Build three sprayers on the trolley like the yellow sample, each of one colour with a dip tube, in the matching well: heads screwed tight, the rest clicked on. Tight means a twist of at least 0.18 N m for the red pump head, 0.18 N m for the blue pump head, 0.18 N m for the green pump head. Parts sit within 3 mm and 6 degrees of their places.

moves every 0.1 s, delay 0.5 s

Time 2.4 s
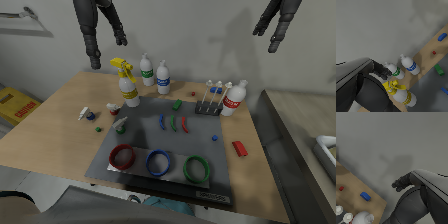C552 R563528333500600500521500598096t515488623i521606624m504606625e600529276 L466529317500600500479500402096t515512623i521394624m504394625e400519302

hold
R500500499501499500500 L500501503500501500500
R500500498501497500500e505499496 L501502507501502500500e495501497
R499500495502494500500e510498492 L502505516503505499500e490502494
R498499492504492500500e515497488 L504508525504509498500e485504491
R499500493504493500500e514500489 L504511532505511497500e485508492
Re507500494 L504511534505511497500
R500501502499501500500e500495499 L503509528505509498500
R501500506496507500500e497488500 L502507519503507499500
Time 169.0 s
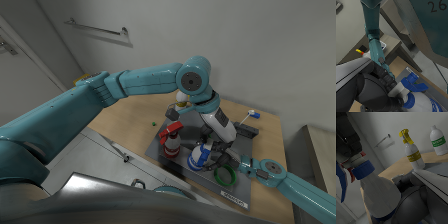C552 R532617284406531483482500598076t515501625i521592625m504592626e620580214 L532585285499600500418499557016t515471625i521439625m504440625e448557316

Rt500501500i500499500m500499500 L504500508
Rt500507500i500495500m500498499 Lm501500500
Rt501514500i500490500m500495499
Rt501519498i500488499m500493498
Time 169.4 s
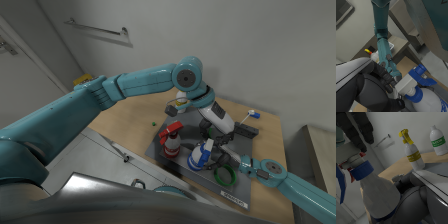C552 R532617284406531483482500598065t515506625i521586625m504586626e620580213 L535585290508599495415510552028t515475625i521433625m503433625e444561316

Rm500493499
Rt501519498i499487499m500492499 L503500498t500493500i500504501m500505500
Rt501518498 L508500494499500500500
L512500487i500505500m500505500
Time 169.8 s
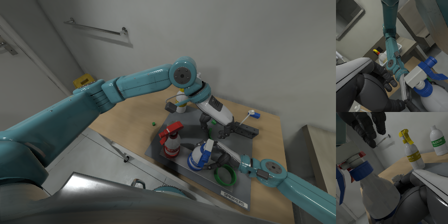C552 R532617284406531483482500598062t515508625i521585625m504585625e620580213 L537584294515599492414517548031t515476625i521431625m504430625e443563315

L514500480t500494500i500508500m500505500e513497500
L511500475t500495500m500505500
L505500472t500494500i500507500m500505500
L496500471t500494499i500508499m500506499
L486500470t500494500i500507500m500506500
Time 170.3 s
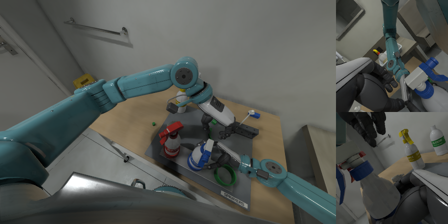C552 R532617284406531483482500598060t515509624i521584625m504584625e620580213 L538584293515599492414517548023t515472625i521433626m504434626e444563315

L476501474t500495500i500507500m500505500
L468501483500500500500t500496500m500505500
L465501495m500503500
L465500508t501494498i500505498m500502499
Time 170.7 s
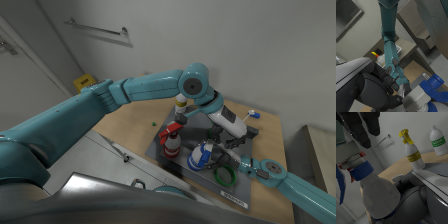C552 R532617284406531483482500598060t515509624i521584625m504584625e620580213 L542585284515599492414517548011t515466625i521441626m504439626e449563314

L470501519t501495498i500503498
L478501528
L489501534t501495499
L502500537
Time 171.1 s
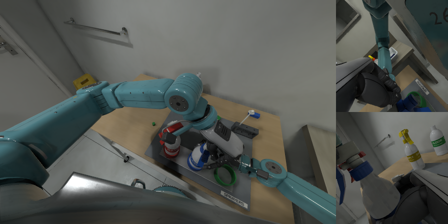C552 R532617284406531483482500598060t515509624i521584625m504584625e620580213 L533585274515599492414517548000t515459625i521448626m504446625e443564314

L514500534
L525500527
L532500515t501495498i500500499
L537500503
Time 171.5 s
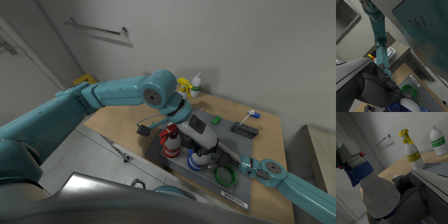C552 R532617284406531483482500598060t515509624i520584625m503584625e620580213 L521585280515599492414517548000t514460624i521451625m504447625e429565314

L535500491
Rt500518498i500487499m501492499 L530501480
L521501471e520498499
L510500465t501495498
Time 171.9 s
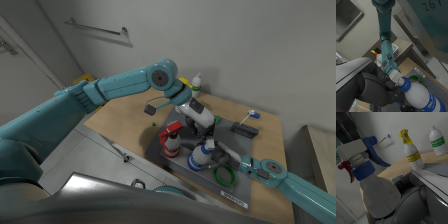C552 R532617285406531483482500598060t516510624i521584625m503585625e620580213 L525585294515599491414517548000t514460625i521451625m505448624e431564314

L497500464i501499500
L484500467
L474500475t500496498
L467501484t502490497i500503499m500502500
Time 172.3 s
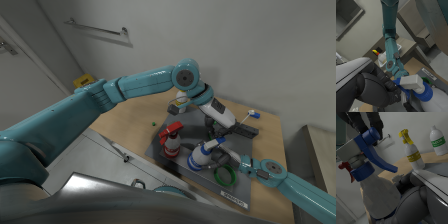C552 R532617284406531483482500598060t515509624i521584625m504584625e620580213 L539585291514599491414517548000t514460625i521451625m504448624e445563315

L464502497t503484494i499507496m500504498
L465501510t503481493i498509495m500505498
L471500521i498509495
L480501530i498508496
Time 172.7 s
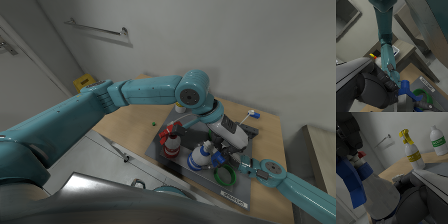C552 R532618284406531483482500598060t514509624i521584625m505584625e620580213 L539585277515599492414517548000t513460624i522452625m504448624e447563315

L492501535i499509496
L504500536t504491497i499503498m500502499
L517500533t502500500i500499500m500499500
L527500525
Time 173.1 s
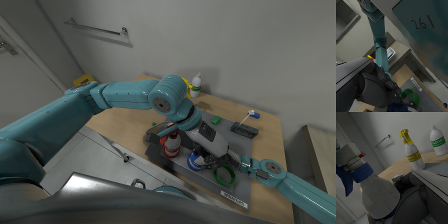C552 R532618284406531483482500598060t515509624i521584625m504584625e620580213 L525585275515599492414517548000t513457623i522453625m504449624e434564314

L534501513
L536501501
L534500489
L529500478m500501500e527496501
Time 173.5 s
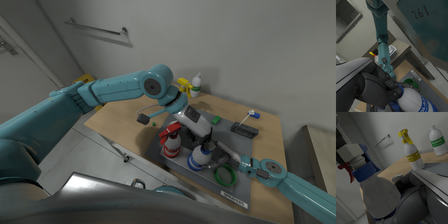C552 R532618285406531483482500598060t515509624i521584625m504584625e620580214 L521586288515599491414517548000t513455623i523452625m504448625e427564314

L519500469
L507500464
L494500464
L482500468
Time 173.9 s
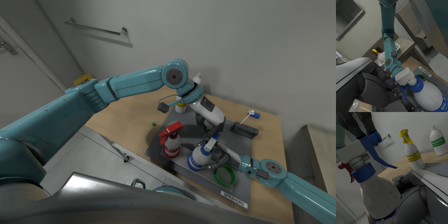C552 R532618284406531483482500598060t515509624i521584625m504584625e620580213 L534586295514599491414517548000t513457623i522449625m504447625e439563315

L477501477
L477501486
L484498494
L493494498
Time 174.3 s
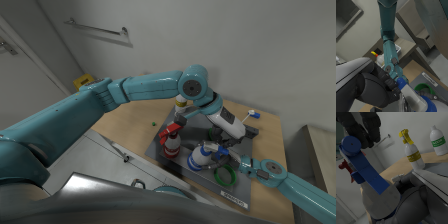C552 R532617284406531483482500598060t515509624i521584625m504584625e620580213 L542586283514599492414517548000t513457623i522450625m504447625e448562315

Rt502519499m499493499 L500490501500499501500
L503487504501497502500
L502487509501494503500
L500491514502491506500
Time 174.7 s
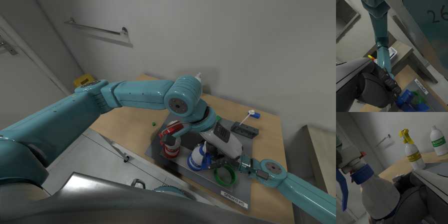C552 R532617284406531483482500598060t515509624i521584625m504584625e620580213 L534586273515599492414517548000t513457623i522449625m504447625e443563315

L498495518503488508500
L498497519503487508500
L499498517503488507500
L499498513502491505500
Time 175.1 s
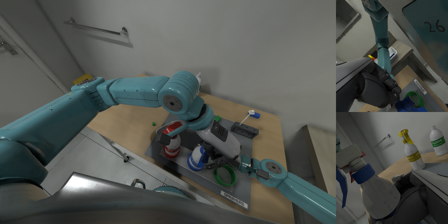C552 R532617284406531483482500598060t515509624i521584625m504584625e620580213 L532582274514599493413516546000t513457623i522449625m504447625e442561316

L499499507501495503500
hold
L500500501
hold
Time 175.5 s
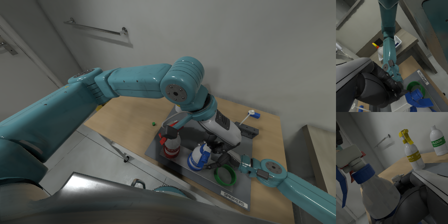C552 R532617284406531483482500598060t515509625i521584625m503584625e620580213 L532580280505600497406505533000t513457623i522449625m504447625e444554317

hold
L500501499501503500500
L500502499501507500500t501504500i501496500m500496500
L500503499501512500500t501514501i500487501m500489500
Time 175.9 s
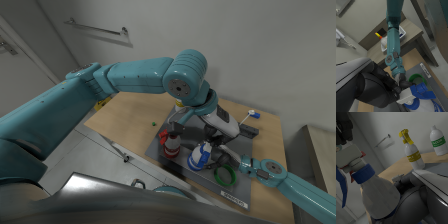C552 R532617284406531483482500598060t515509625i521584625m503584625e620580213 L531579284500600500403500524000t513457623i522449625m504447625e444552318

L500504498502515500500t501520501i501481501m500488500
L500504498502512500500i500483500m500486500
L500504499501507500500i499490499
L500503500
L500503500i499499500
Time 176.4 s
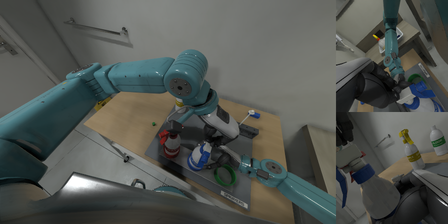C552 R532617284406531483482500598060t515509625i521584625m503584625e620580213 L531580284500600501405500531000t513458623i523448625m504446625e444552318

L500506500t501500500
L500509500
L500510500
L500509500
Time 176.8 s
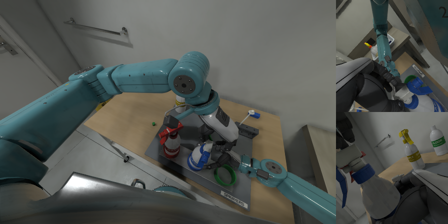C552 R532617284406531483482500598060t515509625i521584625m503584625e620580213 L531581284500600503410499544031t514476624i522430625m504431625e445553317

L500505500
hold
hold
Rt501527496i500483498m501490498 Lt500495500i499506500m500504500
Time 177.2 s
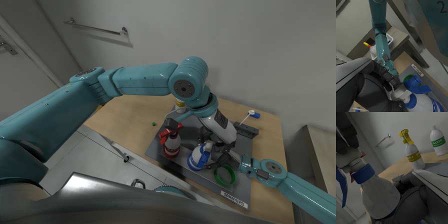C552 R532617284406531483482500598060t515509625i521584625m503584625e620580213 L531584284500600503410499544032t515477624i522429626m504430625e445554317

Rt502529495i500481497m501489498
Rt502531495i500480497m501488498 Li500506499m500504500
Lt500496500i500506499m500504500
Lt500497500i500505500m500504500
Lt500496500m500504500
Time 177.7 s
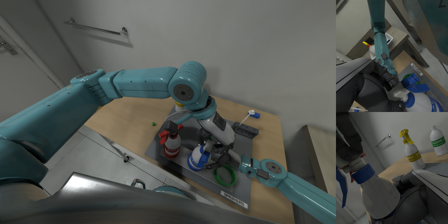C552 R532617284406531483482500598060t515509625i521584625m503584625e620580213 L531586284500600503410499544032t515477624i522429626m504430625e445556317

Lt500496500i500498500m500504500
Lt500496500i500498500m500504500
Lt500499500i500502500m500499500
Lt501490497i500510498m500503498
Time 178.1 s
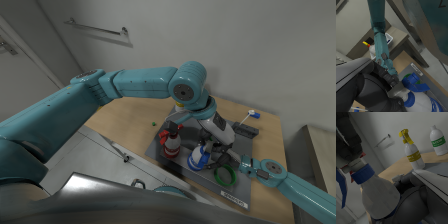C552 R532617284406531483482500598060t515509625i522583625m504584625e620580213 L531586284500600503410499544020t515471624i521437625m504435625e445556317

Lt502480493i499517495m500507497
Lt503473488i499519492m500510495
L500500500500504500500t503474489m501509496
L500500500500511500500t503473489i499519492m501510496
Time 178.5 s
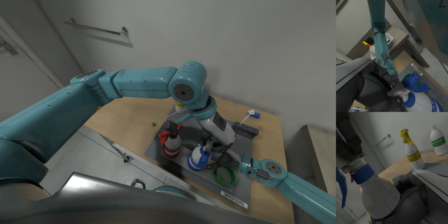C552 R532617284406531483482500598060t515509625i522583625m504584625e620580213 L531586284500600503410499544016t515468625i521437625m504438626e445556317

L500500500500517500500
L500500500500519500500
L500500500500519500500
L501500499500519501500
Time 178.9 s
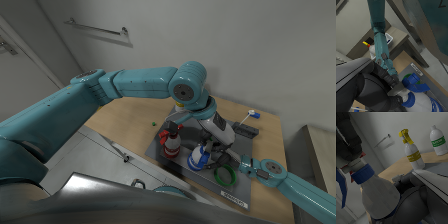C552 R532617284406531483482500598060t515509625i522583625m504584625e620580213 L531586284500600503411499545012t515467624i521440625m504439624e445556317

L501500499500519501500
L500500500500520500500t500473488m500507497
L500500500500519500500e513496499
L500500500500519501500
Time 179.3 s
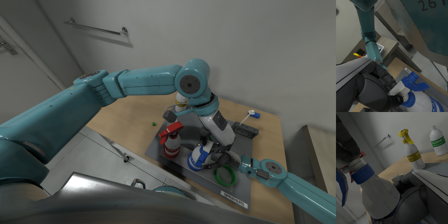C552 R532617284406531483482500598060t515509625i522583625m504584625e620580213 L531586284501600502423499564012t517467624i521440625m504440624e447556317

L500500500501519501500t497474489i499521492m500505498
Rt503531494 L500500499501520500500
L500500499500519500500
L500500500500519501500t494475489i502523491
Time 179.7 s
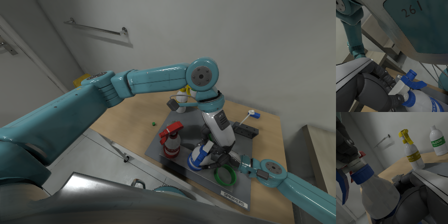C552 R532617284406531483482500598060t515509625i522583625m504584625e620580213 L531586284501600502444499583011t519467624i521439625m504442624e452556316

L500500500500515501500
L500500499501508501500t491475489
L500500500501503500500i500522491m501502499
hold
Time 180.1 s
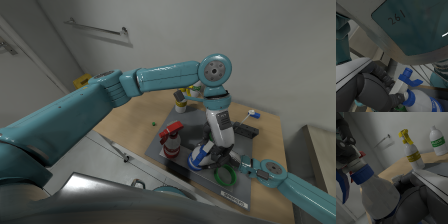C552 R532617284406531483482500598060t515509625i522583625m505584625e620580213 L531586283502600502468498595011t521466624i518438626m504443624e458555315

Lt488474489
Rt502524497i499485499m500492499 Lt496482493i501517494
Rt501508500i500495500m500497500 Lt497493498i501506498m500501499
R500500500499499500500t500499500i500501500m500501500 Lt500501500i501500500m499500500
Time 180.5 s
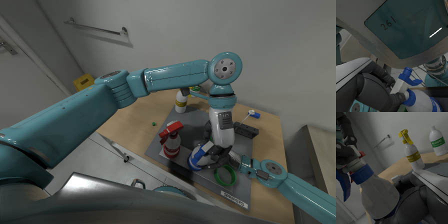C552 R532617284406531484483500599060t516509624i522583625m505584625e620580213 L531586283501600502484498599010t522466624i520438626m504444623e463554314

Rt500499500i500501500m500501500 L500499500t499501500i500499500m500499500
R502500500500499500500t500499500i500502500m500502500 L500497500t499502500i500498500m500498500
R506498500t500498500i500502500m500502500 L500489500t499502500i500497500m500497500
R510496501t500494500i500505500m500506500 L499481501t497505500i500495500m500493501
R518494504t500491500i500511500m500511500 L494475508500498500500t495511500i501491499m500487501
R525492506t500487500i499515500m500515500 L488475517500497501500t494513500i501489499m500484501
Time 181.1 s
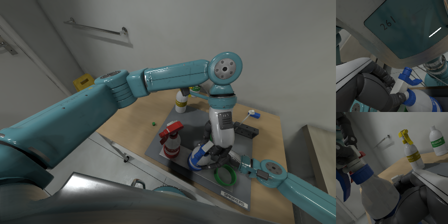C552 R532617284406531484483500598062t516507625i522584625m505584625e620580213 L531586283501600502484498599012t523467624i519437626m504443624e463554314

R528491510500501498500t500486498i499512500m500515500 L480482530500495500500t495510500i501492499e478488508
R526492514500503495500i499508499 L473491539499493500500i501496500e468490509
R521494521500505491500i500504499 L469497545499492500500t498502500e462489508
R517497527500506488500 L468499547500493500500e465490506
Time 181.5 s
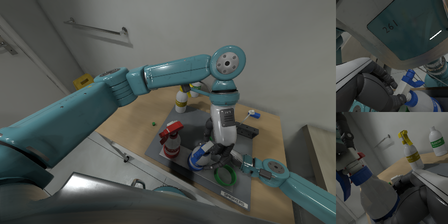C552 R534616285407531483482500598068t516505625i522587625m504587625e621579213 L531581284501600502485498599019t523470624i519433626m504440624e463552314

R514498532500508485500 L468500547500493501500e468494503
R513499534500509484500 L469502545500492501500e474497502
R512498533501509484500 L474510538500492500500
R512500530500508485500 L479519530500493500500
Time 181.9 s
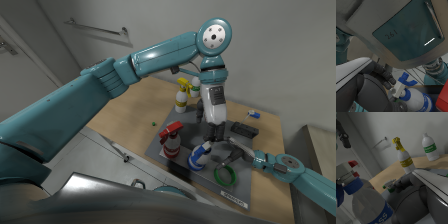C552 R545613288407534485484500599096t516489623i521603625m504604625e624573212 L524574295501600502478498597043t517482624i521423625m504424625e455547317

R510505526500508486500 L485531521500494501500
R509511523500508486500 L491540514500494501500
R508517520501508485500 L494548509500493500500
R506522518501509485500 L494552508500492500500e489523494
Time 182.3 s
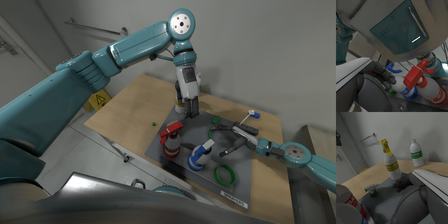C552 R552613301415552493494503600096t516488623i521605624m504606625e627566220 L511574314501600501467499594045t516483624i521423625m504424625e441545319

R504522514501508487500 L494553508500493500500e492526493
R503516510501506491500 L494552508500493500500
R503510506500503495500 L496544507500494500500
L497530505501496500500
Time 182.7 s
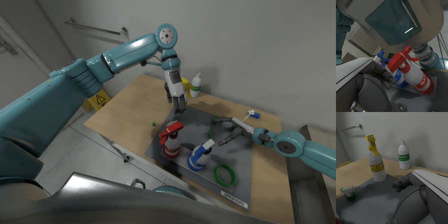C552 R556616312427568502506503600096t516488623i521605624m504606625e628562229 L504586324500600501458499591045t515483624i521423625m504424625e435551318

L498517503501498500500
L499507501
hold
hold
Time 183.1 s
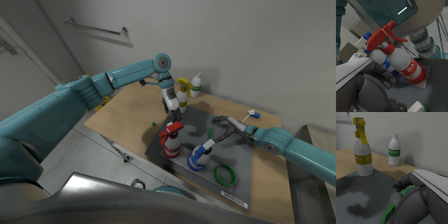C552 R559624319441580510516500599096t516488623i521605624m504606625e624570232 L502607327500600500449500586045t515483624i521423625m504424625e432561315

hold
hold
Ri498500500m499488501
Ri496500499m500456487
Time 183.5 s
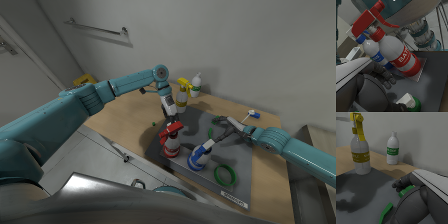C552 R559626319442581510517500598096t516488623i521605624m504606625e624571232 L501616329500600501445500584045t515483624i521423625m504424625e432565314

Ri495500499m501441463
Ri496501499m502453454
Rm502479464
Rm501495484
Rm500498493
Rm500500495
